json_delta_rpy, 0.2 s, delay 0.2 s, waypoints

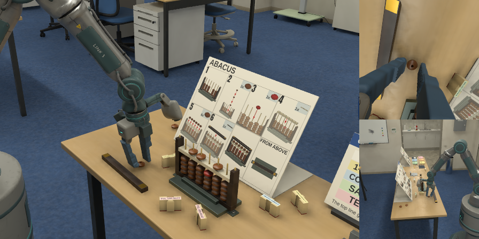R 510 -118 26, 15 3 -99, 97 18 15, 31. Base. Camera 54 -1127 709, 44 78 -45, 87 -49 1

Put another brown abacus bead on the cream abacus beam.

{"arm": {"position": {"x": -2.4, "y": -0.3, "z": -16.0}, "rotation": {"roll": 0.1, "pitch": -0.2, "yaw": 0.0}}, "base": {"forward": 0.1, "left": -0.2, "turn_left": 0.0}}
